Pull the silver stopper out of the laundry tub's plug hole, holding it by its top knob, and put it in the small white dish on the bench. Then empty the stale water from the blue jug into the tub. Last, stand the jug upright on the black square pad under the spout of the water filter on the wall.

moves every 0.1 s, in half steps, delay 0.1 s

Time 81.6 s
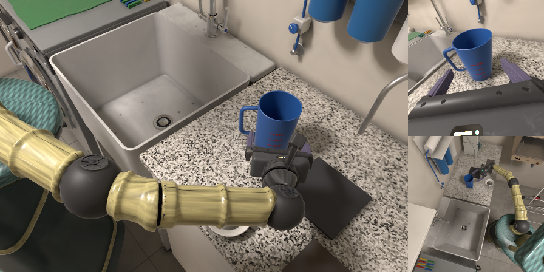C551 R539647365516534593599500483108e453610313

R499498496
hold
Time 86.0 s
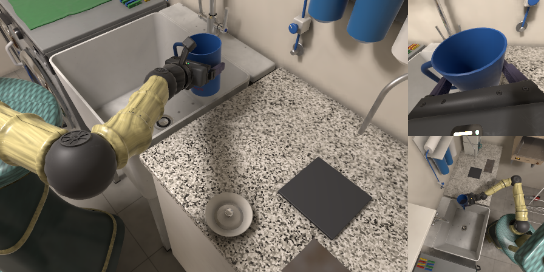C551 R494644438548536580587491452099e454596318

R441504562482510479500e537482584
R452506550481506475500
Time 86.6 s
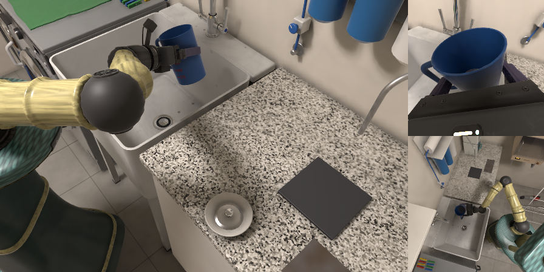C551 R482647450563537568577456454099e461588343

R495508504476496474500
R496506501476496474500
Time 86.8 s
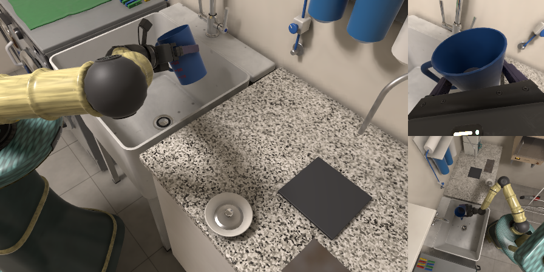C551 R482648451566537566572444459099e461586347

R496506501476496472500
R496506501476496472500
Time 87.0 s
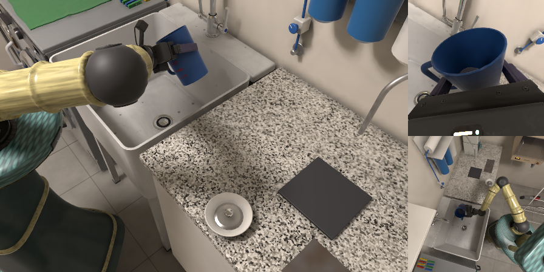C551 R481649451568536564567434466099e461583352

R496508501476496474500
R496508501476496474500e500488542
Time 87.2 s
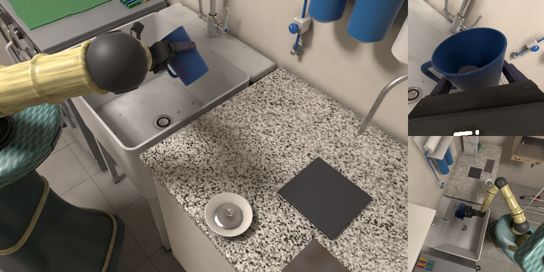C551 R481650451571534562560425473099e461581357

R496506501476496472500e500492542
R496506501476496472500
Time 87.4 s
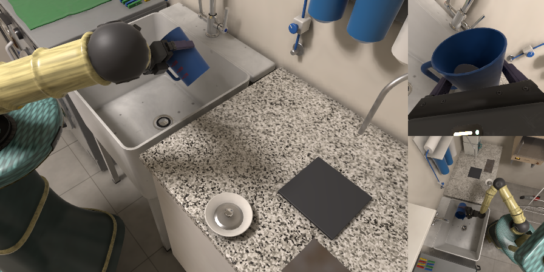C551 R481651451573532560552417481099e461580361

R494506502476494474500
R492506503476494474500
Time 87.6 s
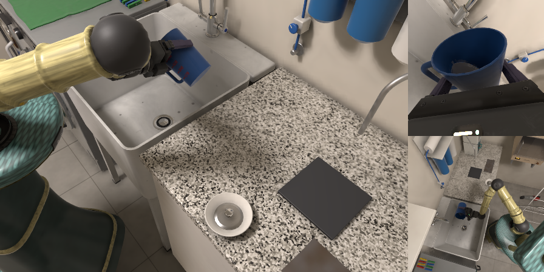C551 R480652452575530559544411490099e461579366

R498506501476494474500e496498539
R500506500476494472500
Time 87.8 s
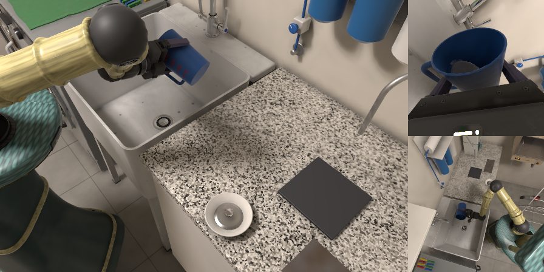C551 R479653452576528558535406499099e460579371

R498506501476494472500
R496506501476494474500
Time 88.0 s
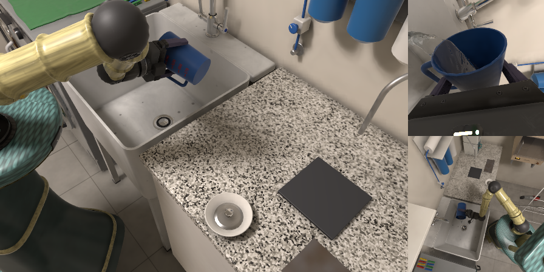C551 R479653452578525558525404509099e460578375

R496506501476494474500e496502533
R496508501476492474500
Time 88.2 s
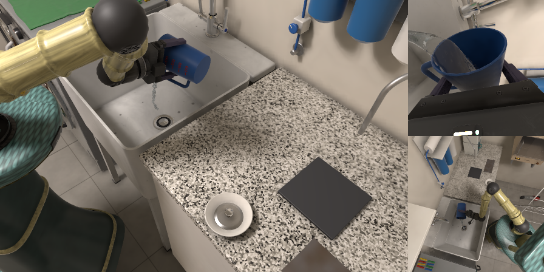C551 R479654452579523558515403518099e460578378

R495508504476492474500
R495506504476492474500
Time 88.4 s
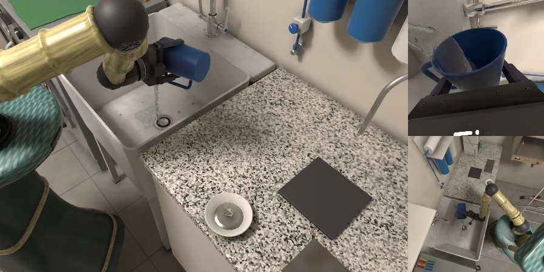C551 R479655453579520558505404526099e459579382

R493506504475490475500
R492506503476490474500
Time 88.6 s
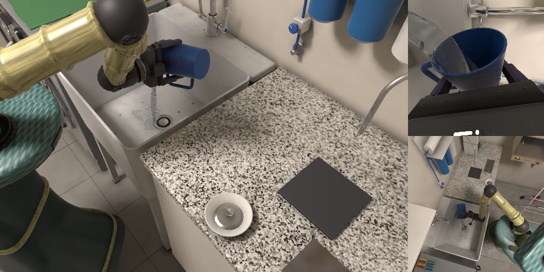C551 R479656453578518559495407536099e458578386

R493506504480492477500e498508524
R497508503483494482500
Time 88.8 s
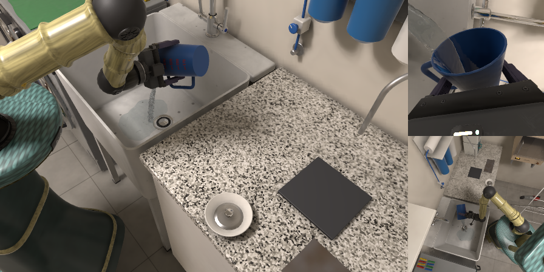C551 R478657453578516560485411542099e458579389

R499506503487494487500
R496502501490496491500
